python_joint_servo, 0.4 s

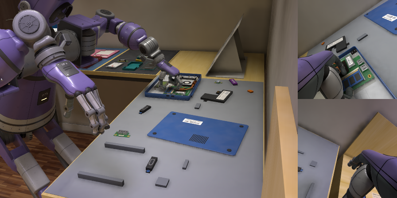R joints 120 58 -57 119 -109 97 -126, 514 -215 220, 0 0 -100, 100 0 0, 96, tips 15 -12 123, 21 106 124, 4 106 125, -13 107 122. L joints 110 123 -97 132 62 -38 38, 320 460 15, 1 -5 -100, -96 -27 1, 21, tips 18 -22 107, 18 -71 108, 6 -45 63, -10 -43 56. Torso joints 312. Base. Camera 983 -604 514, -55 74 -39, 82 58 -5
right.servo_j([2.088, 1.017, -0.988, 2.082, -1.909, 1.693, -2.206])
right.gripper.move(0.096)
right.move_thumb(0.015, -0.012, 0.123)
right.move_index(0.021, 0.106, 0.124)
right.move_middle(0.004, 0.106, 0.125)
right.move_ring(-0.013, 0.107, 0.122)
left.servo_j([1.914, 2.151, -1.696, 2.297, 1.088, -0.657, 0.669])
left.gripper.move(0.021)
left.move_thumb(0.018, -0.022, 0.107)
left.move_index(0.018, -0.071, 0.108)
left.move_middle(0.006, -0.045, 0.063)
left.move_ring(-0.010, -0.043, 0.056)
torso.move(0.312)
base.move(0.000, 0.000, 0.000)

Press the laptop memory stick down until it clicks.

left.servo_j([1.908, 2.158, -1.671, 2.306, 1.103, -0.673, 0.663])
left.gripper.move(0.016)
left.move_thumb(0.018, -0.028, 0.106)
left.move_index(0.018, -0.067, 0.108)
left.move_middle(0.006, -0.043, 0.074)
left.move_ring(-0.010, -0.040, 0.066)
